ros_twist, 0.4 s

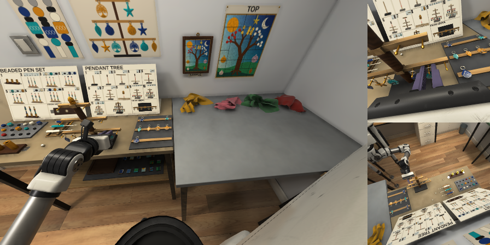R 737 103 87, 84 -33 -43, -36 -93 0, 14. Base. Camera 246 -37 482, 68 -33 -66, -44 -90 0

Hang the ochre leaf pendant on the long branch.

twist: {linear: {x: 0.000, y: 0.000, z: 0.000}, angular: {x: 0.00, y: 0.00, z: 0.00}}
gripper: {position: 0.024}
cmd_vel: {linear: {x: 0.000, y: 0.000}, angular: {z: 0.000}}
